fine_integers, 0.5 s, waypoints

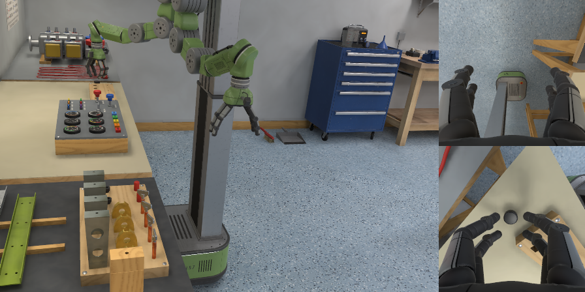R 398 -553 62, 0 0 -100, -73 68 0, 39, tips 18 -27 147, 18 28 147, -18 27 147, -18 -27 147. L 4 632 169, 0 0 -100, 100 -3 0, 126, tips 18 74 147, 18 -74 147, -18 -74 147, -18 74 147. Base. Camera 486 1888 647, -30 -88 -37, -95 29 9
39757,-55344,6185,-12552,28760,-8,3892,1849,-2738,14671,1842,2754,14693,-1842,2746,14684,-1842,-2743,14705,404,63209,16878,22494,21929,45,12610,1842,7400,14658,1842,-7407,14654,-1842,-7408,14654,-1842,7408,14654,0,0,0

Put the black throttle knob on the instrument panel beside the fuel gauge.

39885,-55557,4109,-12575,28774,13,2271,1849,-1957,14570,1842,1759,14496,-1842,1752,14487,-1842,-1749,14507,408,63211,16877,22484,21919,59,12610,1842,7402,14656,1842,-7410,14652,-1842,-7410,14652,-1842,7410,14652,-7,-12,-3
